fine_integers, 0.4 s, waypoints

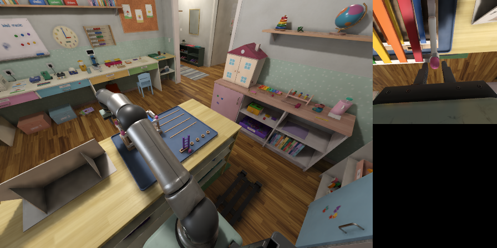R 792 14 182, 28 0 -96, 0 100 0, 31. Base. Camera -5 94 733, 55 -50 -67, -67 -74 0
79248,1372,18175,-57,28582,-46,3116,0,0,0

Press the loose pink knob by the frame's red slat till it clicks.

79657,1355,19925,-61,28587,-43,3116,3,1,0
